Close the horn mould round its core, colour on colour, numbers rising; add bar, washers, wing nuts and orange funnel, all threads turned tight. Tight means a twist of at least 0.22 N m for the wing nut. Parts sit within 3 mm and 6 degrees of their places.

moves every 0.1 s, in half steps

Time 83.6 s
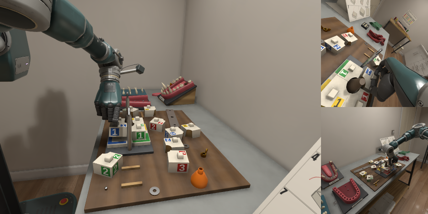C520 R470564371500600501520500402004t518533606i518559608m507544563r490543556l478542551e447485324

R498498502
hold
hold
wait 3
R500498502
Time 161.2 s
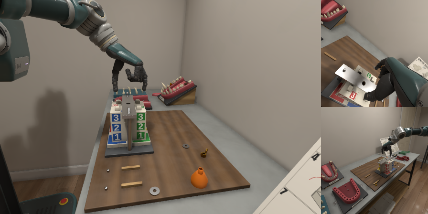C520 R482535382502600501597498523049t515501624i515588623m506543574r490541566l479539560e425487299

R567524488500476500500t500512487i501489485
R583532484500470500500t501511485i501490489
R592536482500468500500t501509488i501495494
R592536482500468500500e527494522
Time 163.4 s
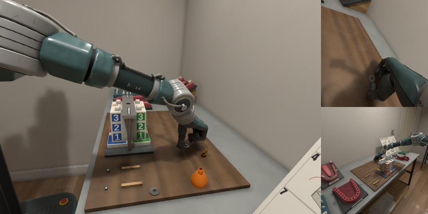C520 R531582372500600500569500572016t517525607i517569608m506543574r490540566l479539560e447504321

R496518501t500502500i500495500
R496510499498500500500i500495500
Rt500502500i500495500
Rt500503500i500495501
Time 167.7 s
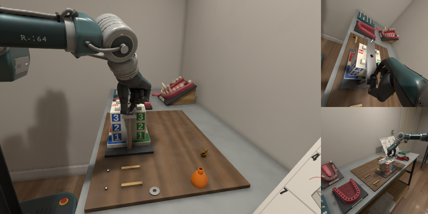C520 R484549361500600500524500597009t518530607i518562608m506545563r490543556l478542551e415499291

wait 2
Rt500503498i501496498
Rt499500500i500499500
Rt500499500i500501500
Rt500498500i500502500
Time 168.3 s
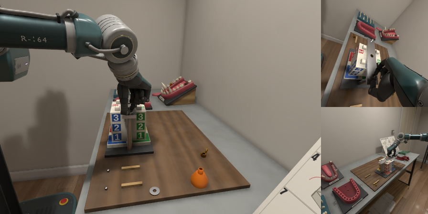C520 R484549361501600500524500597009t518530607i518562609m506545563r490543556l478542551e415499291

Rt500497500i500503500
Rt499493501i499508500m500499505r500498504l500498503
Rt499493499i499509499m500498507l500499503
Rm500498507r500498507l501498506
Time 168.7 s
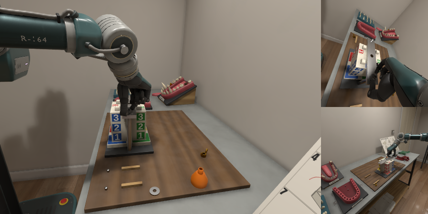C520 R484549361501600500524500597017t517524608i517568609m506545565r490542558l478541552e415499291

Rm500500506r500500504l501499503
Rm500500505r500500504
R498490498r500500502l500500502
R501476494r500500502
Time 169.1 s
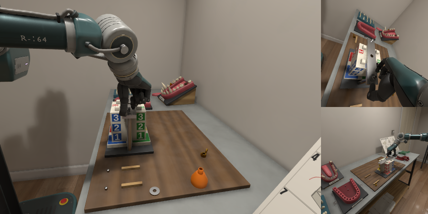C520 R484549361501600500524500597022t517521606i517573608m506544573r490541563l479540556e414499291

R507478481500502500500r500500502
R518496462500506500500l500500502
R532518438500508500500r500499501
R543532418500512500500
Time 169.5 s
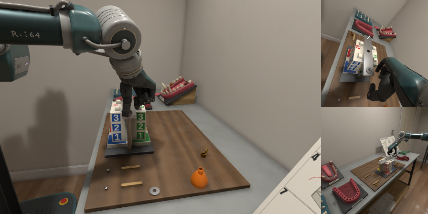C520 R488547355501600500526500596022t517521606i517573608m506543574r490541566l478540559e414500291

R549542406500514500500l501499500
R551544405500512498500
R548556412500512498500
R540574423500510500500
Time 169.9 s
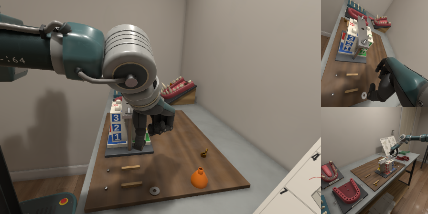C520 R500558332501600501536499593022t517521606i517573608m506543574r490540566l479539559e415501292

R529584444500508500500e532502517
R517584468e530504517
R504570486498502498500e524508514
R499548496e515506508
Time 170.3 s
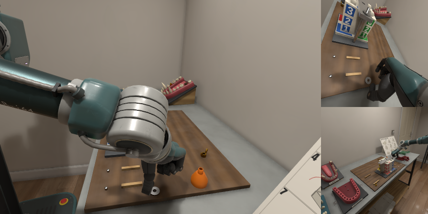C520 R505576323500600501540499592022t517521606i517573608m506543574r490540566l479539559e421502295

R498524502
hold
R496500501
hold
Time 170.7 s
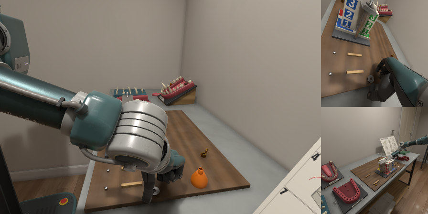C520 R505580323501600500540499592022t517521606i517573608m506543574r490540566l479539559e422502296

hold
hold
R498508502t500505500i500495500
R498520502
R498522502i501495500
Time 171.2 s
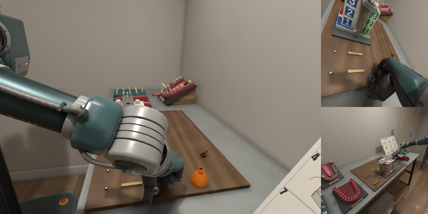C520 R505582323501600500540500592017t517524606i517569608m506543574r490540566l479539559e423503296

R498516502i501495500
R498508502498500500500t501501500i501495500
Rt500502500i500495500
Rt500503500i500495500
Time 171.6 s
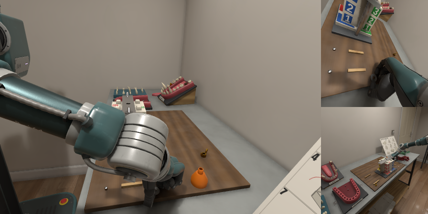C520 R505584323501600500540500592012t517527606i518564608m506543574r490540566l479539559e424503297

Rt500504500i500495500
Rt501504500i501495500
Rt501500500i500499500
R494498499t500501499i500498499m500500499r500500499
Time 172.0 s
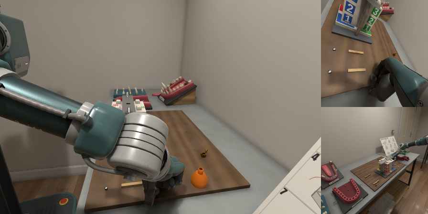C520 R505584323501600500540500592009t517529607i518562608m506543574r490540566l479539559e424503297

R494484499t500503498i500496498m500500497r500500498l500501498
R496462501r500500497l500500497
R497426508t500505498i501494498m500500497r500500497
R494400515i501493497m500500497r500500497l501500498
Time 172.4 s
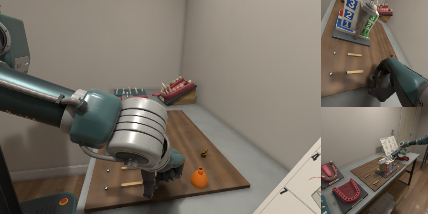C520 R505576323501600499540500592008t518530607i518562608m506543571r490540563l479539557e421502295

R486390528t500505498m500500497r500500497l501501498
R479394543t500506497i501492496m500500497r500500497l501501498
R474408565
R467424584m500500497r500501497l500500498
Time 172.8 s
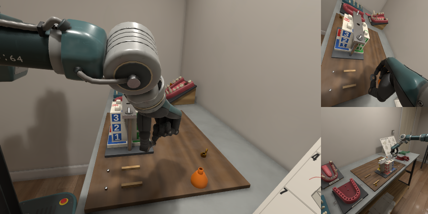C520 R501554333501600500540500592008t517530607i518562608m506543567r490540560l479540554e415500292

R461444597
R460462605m500500497l500501498
R459474609
R457480611m500501498r499501499l500501499e515488510
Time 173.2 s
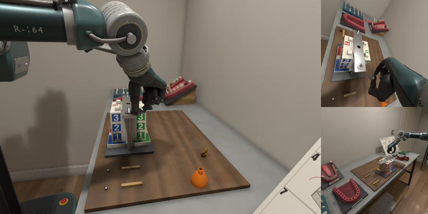C520 R494545352501600499540500592008t517530607i518562608m506544564r490541558l479540552e415499292

R455484610e522484515
R455484612e530482519
R457486613r500501499l500501499e537482524
R457486611e540476528
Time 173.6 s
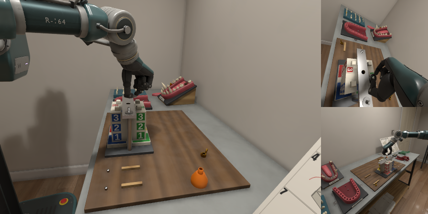C520 R484542379501600500540500592008t517530607i518562608m506544563r490541557l478541552e422495296

R458486603
R462486593
R470496576
R477506557
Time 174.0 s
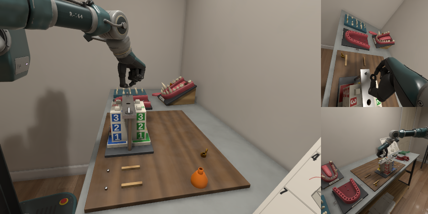C520 R476540399501600500540500592008t517530607i518562608m506544563r490542556l478542551e431490304

R485516532
R492522513
R495516503
hold
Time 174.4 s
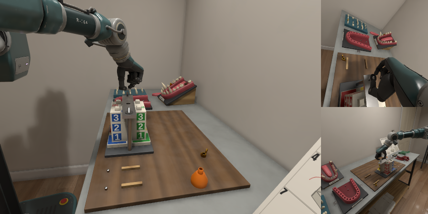C520 R475543403500600500540500592008t517530607i518562608m506544563r490542556l478542551e434490306

hold
hold
hold
R498504498
R500510498
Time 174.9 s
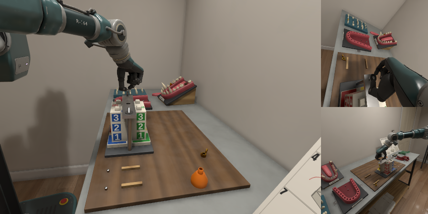C520 R475544403500600500540500592008t517530607i518562608m506544563r490542556l478542551e434490306

R500514498
R498510500
R498506502
hold
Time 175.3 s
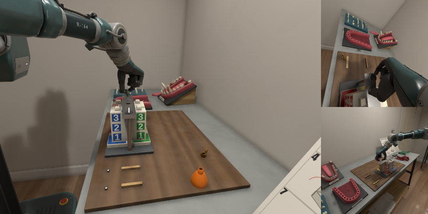C520 R475546403500600500540500592008t517530607i518562608m506544563r490542556l478542551e434491306

hold
hold
R496504501
R496510501
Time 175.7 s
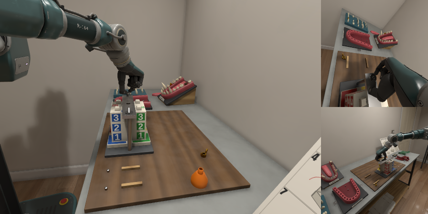C520 R475547403500600500540500592008t517530607i518562608m506544563r490542556l478542551e434491306

R498512500
R498512500
hold
hold
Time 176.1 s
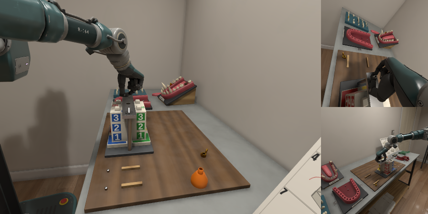C520 R475549403500600500540500592008t517530607i518562608m506544563r490542556l478542551e434492306

hold
Rt500503498i501496498
Rt500499500i500499500
Ri500501500
Rt500498500i500502500
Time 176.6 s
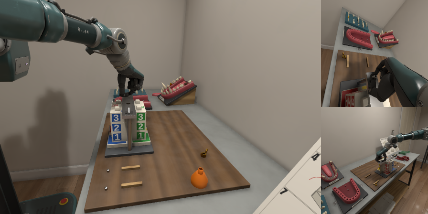C520 R475549403500600500540500592009t518529607i518562608m506544563r490542556l478542551e434492306

Rt500497500i500503500
Rt499496500i499506500m500499505r500500503l501498502
Rm500500506r500499504l501497504
Rm500501507r500498507l500499504
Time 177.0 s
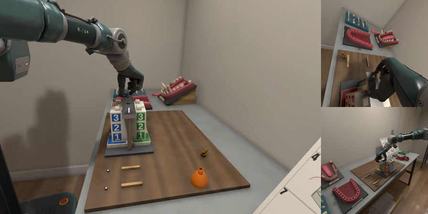C520 R475549403500600500540500592015t517525607i517568608m506544567r490542559l479540553e434492306

Ri500501499m500500506l500499503
Rm500499505r500500504
R498490502r500500502l500500502
R498474502500502500500r500500502l500500502
